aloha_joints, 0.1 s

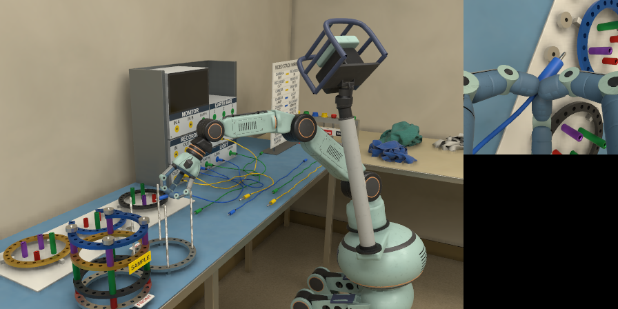R joints -58 34 50 -6 49 54, 444 635 99, 29 58 -77, 95 -8 30, 1, tips 0 -10 132, 5 3 129, -8 6 133. Torso joints 34. Base. Camera -363 1648 606, 47 -84 -28, -87 -49 0
[-1.007, 0.592, 0.874, -0.111, 0.850, 0.939, 0.01, 0.000, -0.010, 0.132, 0.005, 0.003, 0.129, -0.008, 0.006, 0.133, 0.034, 0.000, 0.000, 0.000]

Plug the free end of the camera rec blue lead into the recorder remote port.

[-1.011, 0.526, 0.871, -0.108, 0.854, 0.983, 0.00, 0.000, -0.002, 0.127, -0.001, -0.001, 0.125, 0.001, -0.001, 0.125, 0.034, 0.000, 0.000, 0.000]
